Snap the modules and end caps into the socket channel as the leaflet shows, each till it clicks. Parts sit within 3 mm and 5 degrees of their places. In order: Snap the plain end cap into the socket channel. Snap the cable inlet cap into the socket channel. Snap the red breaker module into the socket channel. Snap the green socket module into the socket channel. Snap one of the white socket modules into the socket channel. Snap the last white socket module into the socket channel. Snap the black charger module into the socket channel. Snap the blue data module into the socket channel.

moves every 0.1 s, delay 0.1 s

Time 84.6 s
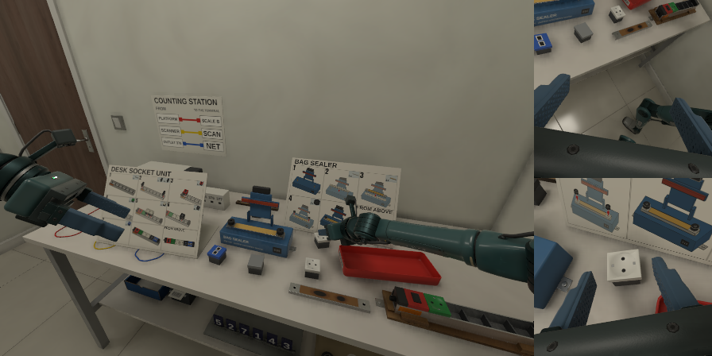C525 R554618402483563576598500521062e600558300 L437557326572565522548476416110e376566258

R498504509501504499500
hold
hold
hold
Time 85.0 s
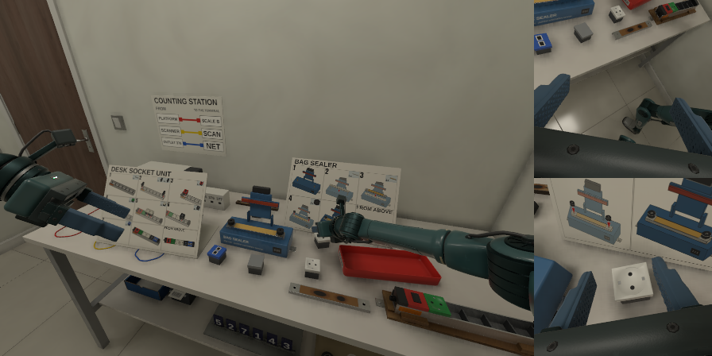C525 R551620407488561578599500515062e594561303 L437557326572565522548476416110e376566258

hold
hold
R501500501
hold
R500500501
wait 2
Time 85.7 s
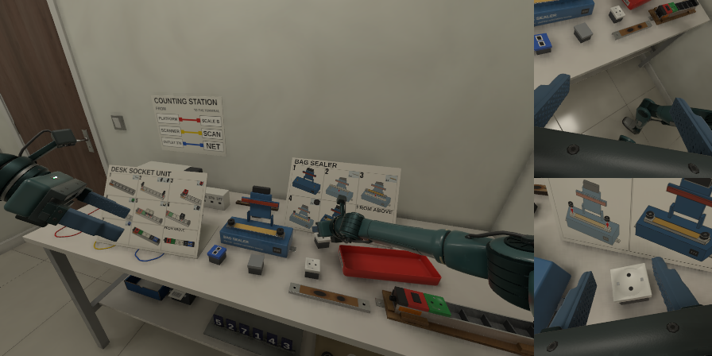C525 R551620407488561578599500515062e594561303 L437557326572565522548476416110e376566258

R500507502
R501513505
R501518506499501500500
R501519505
R500517503
